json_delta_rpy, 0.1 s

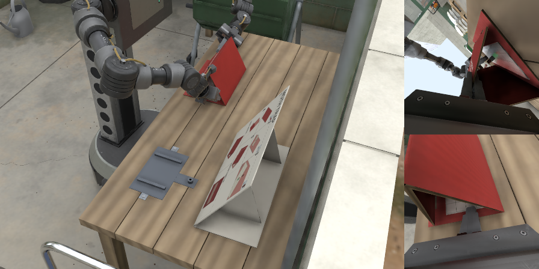R 478 -111 818, -7 65 -76, 99 13 2, 0. L 407 102 886, 5 -99 -12, 84 11 -53, 2. Base. Camera 1082 -1236 1872, -35 62 -70, 87 50 1

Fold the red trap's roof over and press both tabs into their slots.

{"left": {"position": {"x": -0.7, "y": -0.1, "z": -3.0}, "grip": 0.00}}
